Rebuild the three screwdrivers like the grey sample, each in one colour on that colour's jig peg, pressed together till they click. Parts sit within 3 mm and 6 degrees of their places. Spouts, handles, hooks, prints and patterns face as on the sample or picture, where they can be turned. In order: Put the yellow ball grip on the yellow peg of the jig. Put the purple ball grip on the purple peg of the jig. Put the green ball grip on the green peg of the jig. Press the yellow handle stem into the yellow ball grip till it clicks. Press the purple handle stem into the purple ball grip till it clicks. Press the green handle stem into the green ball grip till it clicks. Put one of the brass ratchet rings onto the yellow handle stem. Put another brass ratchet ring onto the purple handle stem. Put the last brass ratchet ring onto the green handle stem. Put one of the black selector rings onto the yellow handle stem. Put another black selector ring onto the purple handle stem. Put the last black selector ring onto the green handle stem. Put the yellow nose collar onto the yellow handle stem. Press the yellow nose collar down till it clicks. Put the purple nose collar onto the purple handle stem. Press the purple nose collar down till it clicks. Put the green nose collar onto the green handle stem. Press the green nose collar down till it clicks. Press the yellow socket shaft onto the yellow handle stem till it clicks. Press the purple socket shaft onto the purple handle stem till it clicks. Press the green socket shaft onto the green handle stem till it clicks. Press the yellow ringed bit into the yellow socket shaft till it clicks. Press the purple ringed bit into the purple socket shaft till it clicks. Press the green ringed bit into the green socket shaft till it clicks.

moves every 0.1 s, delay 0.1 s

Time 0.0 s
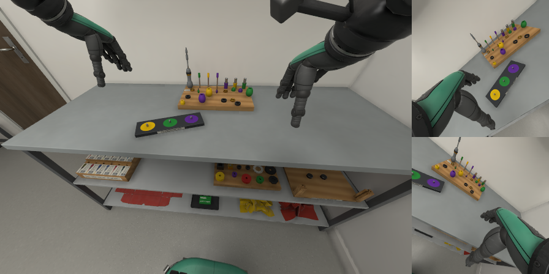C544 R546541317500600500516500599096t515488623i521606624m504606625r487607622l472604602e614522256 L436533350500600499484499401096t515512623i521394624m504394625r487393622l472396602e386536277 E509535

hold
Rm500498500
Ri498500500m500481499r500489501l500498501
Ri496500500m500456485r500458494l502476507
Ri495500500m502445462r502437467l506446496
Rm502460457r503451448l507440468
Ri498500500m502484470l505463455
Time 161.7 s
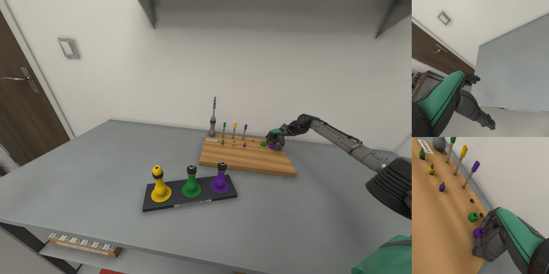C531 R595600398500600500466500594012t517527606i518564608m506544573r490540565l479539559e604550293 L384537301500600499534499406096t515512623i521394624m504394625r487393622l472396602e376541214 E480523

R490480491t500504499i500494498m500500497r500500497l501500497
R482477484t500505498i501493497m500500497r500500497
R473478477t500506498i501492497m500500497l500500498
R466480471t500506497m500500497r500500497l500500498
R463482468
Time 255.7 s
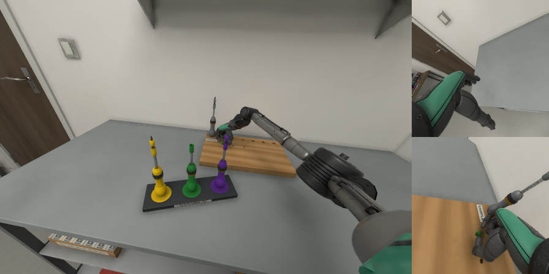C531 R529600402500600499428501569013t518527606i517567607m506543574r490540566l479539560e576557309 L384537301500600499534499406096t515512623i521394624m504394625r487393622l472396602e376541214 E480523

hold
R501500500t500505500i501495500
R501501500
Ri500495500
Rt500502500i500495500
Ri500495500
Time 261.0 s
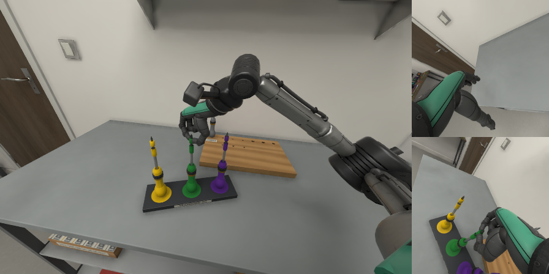C531 R493553331493600503429493570002t518534606i519557608m507545563r490543556l478541551e589546305 L384537301500600499534499406096t515512623i521394624m504394625r487393622l472396602e376541214 E480523

Rt501509496i502489493m500500501r500500501l501500501
R500500500t502515492i504485489
R500501500
R500503500t502516492i504484489m500500499r500500499
R500505500l500500499
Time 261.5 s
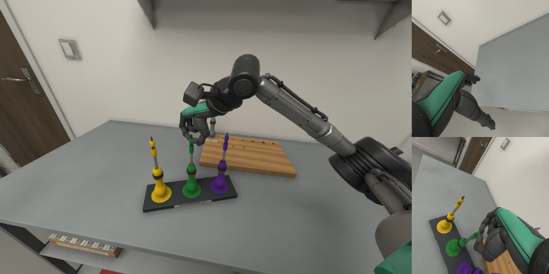C531 R493554331493600503429493570002t518534606i518557608m507545563r490543557l478541552e589546305 L384537301500600499534499406096t515512623i521394624m504394625r487393622l472396602e376541214 E480523

R500506500
R500508500
R500509500
R500510500
hold
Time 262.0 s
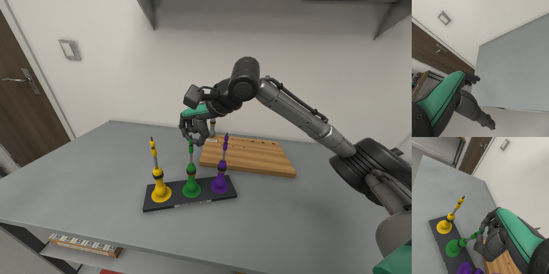C531 R493554331492600504429492570002t518534605i518557608m507545563r490543556l478541551e590547305 L384537301500600499534499406096t515512623i521394624m504394625r487393622l472396602e376541214 E480523

R500500501500500500500
hold
R500501501500500500500
hold
hold
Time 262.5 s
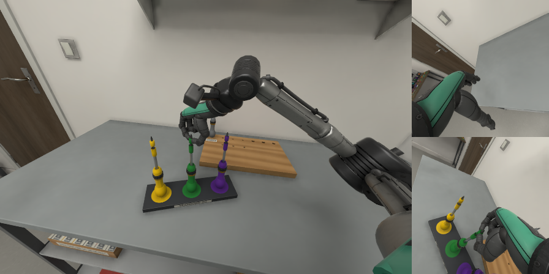C531 R493554331492600504429492570001t518534606i518557608m507545563r490543556l478541551e590546304 L384537301500600499534499406096t515512623i521394624m504394625r487393622l472396602e376541213 E480523

hold
R500501500499500499500t501512495i503487492
Rt500504499i501495498
Rt500499500i500501500
Rt500498500
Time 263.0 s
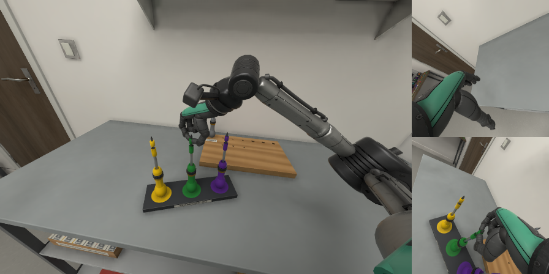C531 R493554331493600503429493570002t518534606i518557608m507545563r490543556l478541551e589546305 L384537301500600499534499406096t515512623i521394624m504394625r487393622l472396602e376541214 E480523

Rt500497501i500502500
Rt500497501i499502500
Rt500494501i499507500m500500502r500499501l500499501
Rt499490499i498512499m500499506r500499502l501497503
Rt499489500i499514499r500498506l500499504
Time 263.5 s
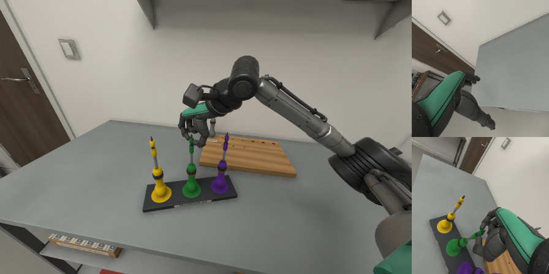C531 R493554331493600503429493570011t518528607i518563608m507544564r490542556l478541551e589546304 L384537301500600499534499406096t515512623i521394624m504394625r487393622l472396602e376541214 E480523

Rt499493500m500500506r500499504l500499503
Rm500500506l501500505
Rr500498503
Rr500498503l501500504
R500496500r500499503l500500502
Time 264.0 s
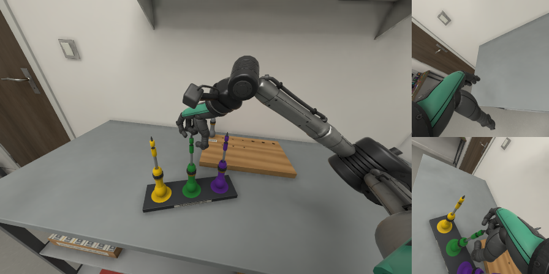C531 R493554331493600503429493570025t516519607i517575607m507544573r490539563l479539558e589546304 L384537301500600499534499406096t515512623i521394624m504394625r487393622l472396602e376541214 E480523

R500491500m500500501
R500484500r500501501
R502479499r500501501
R508480499500500499500r500501501
R516483500499500498500
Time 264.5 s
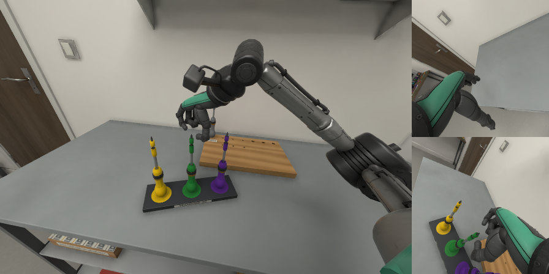C531 R495546331494600503429493570025t516519607i517575607m507544574r490540565l479539559e588543306 L384538301500600499534499406096t515512623i521394624m504394625r487393622l472396602e376541214 E480523

R526483500498500497500
R534483499498500496500
R536486499498500496500
R534490499498500496500
R524496500
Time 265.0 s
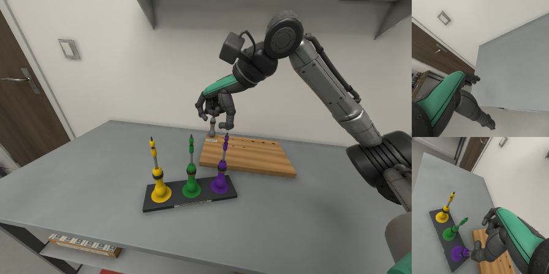C531 R509539331499600500429499571025t516519607i517575607m507544574r490540566l479539559e594541302 L384537301500600499534499406096t515512623i521394624m504394625r487393622l472396602e376541214 E480523

R513501500
R505503500
R502501500
hold
hold
